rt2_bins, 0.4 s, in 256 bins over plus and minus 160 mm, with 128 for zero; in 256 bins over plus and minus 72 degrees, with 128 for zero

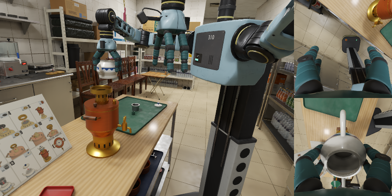R 524 -169 400, 0 0 -100, -90 43 0, 89, tips 18 -52 131, 19 54 131, -19 54 131, -19 -52 132. L 362 195 464, 0 0 -100, 0 -100 0, 112, tips 19 66 131, 19 -66 131, -19 -66 131, -19 66 131. Base. Camera 532 629 510, -24 -92 -31, -97 24 5

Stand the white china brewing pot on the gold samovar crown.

0 144 155 110 128 128 129 85 128 129 128 128 127 128 128 128 128 128 129 128 128 129 128 128 128 128 0 128 128 128 128 128 128 128 128 128 128 128 128 128 128 128
